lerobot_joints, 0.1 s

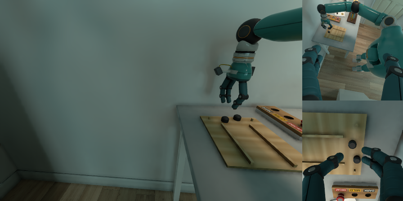R joints 73 58 -57 62 82 -86 26, 575 -377 855, -1 1 -100, 99 -15 -1, 37, tips 0 -28 145, 12 27 146, -12 27 146. L joints 112 55 -29 77 -49 107 -100, 380 85 1381, -16 -67 -72, -98 5 17, 126, tips 0 75 145, 12 -74 147, -12 -74 147. Torso joints 468. Base. Head -9 24. Camera 199 -14 1051, 90 -14 -41, -15 -99 0
{"right_j1.pos": 72.6, "right_j2.pos": 58.2, "right_j3.pos": -57.1, "right_j4.pos": 62.3, "right_j5.pos": 81.6, "right_j6.pos": -86.0, "right_j7.pos": 26.5, "right_grip.pos": 30, "right_thumb_x.pos": 0.0, "right_thumb_y.pos": -27.9, "right_thumb_z.pos": 145.1, "right_index_x.pos": 11.5, "right_index_y.pos": 26.6, "right_index_z.pos": 146.2, "right_middle_x.pos": -11.5, "right_middle_y.pos": 26.6, "right_middle_z.pos": 146.5, "left_j1.pos": 112.1, "left_j2.pos": 54.8, "left_j3.pos": -28.6, "left_j4.pos": 76.9, "left_j5.pos": -48.8, "left_j6.pos": 106.8, "left_j7.pos": -100.5, "left_grip.pos": 100, "left_thumb_x.pos": 0.0, "left_thumb_y.pos": 75.1, "left_thumb_z.pos": 145.4, "left_index_x.pos": 11.5, "left_index_y.pos": -74.1, "left_index_z.pos": 146.5, "left_middle_x.pos": -11.5, "left_middle_y.pos": -74.1, "left_middle_z.pos": 146.5, "t1.pos": 467.7, "forward.pos": 0.0, "left.pos": 0.0, "turn_left.pos": 0.0, "pan.pos": -8.6, "tilt.pos": 24.0}

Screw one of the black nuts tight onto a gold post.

{"right_j1.pos": 71.9, "right_j2.pos": 57.4, "right_j3.pos": -57.6, "right_j4.pos": 62.4, "right_j5.pos": 80.5, "right_j6.pos": -85.3, "right_j7.pos": 26.8, "right_grip.pos": 30, "right_thumb_x.pos": 0.0, "right_thumb_y.pos": -28.2, "right_thumb_z.pos": 145.1, "right_index_x.pos": 11.5, "right_index_y.pos": 26.3, "right_index_z.pos": 146.4, "right_middle_x.pos": -11.5, "right_middle_y.pos": 26.8, "right_middle_z.pos": 146.3, "left_j1.pos": 112.0, "left_j2.pos": 54.8, "left_j3.pos": -28.6, "left_j4.pos": 76.9, "left_j5.pos": -48.8, "left_j6.pos": 106.8, "left_j7.pos": -100.5, "left_grip.pos": 100, "left_thumb_x.pos": 0.0, "left_thumb_y.pos": 75.2, "left_thumb_z.pos": 145.4, "left_index_x.pos": 11.5, "left_index_y.pos": -74.1, "left_index_z.pos": 146.5, "left_middle_x.pos": -11.5, "left_middle_y.pos": -74.1, "left_middle_z.pos": 146.5, "t1.pos": 467.8, "forward.pos": 0.0, "left.pos": -0.2, "turn_left.pos": 0.0, "pan.pos": -8.6, "tilt.pos": 24.0}
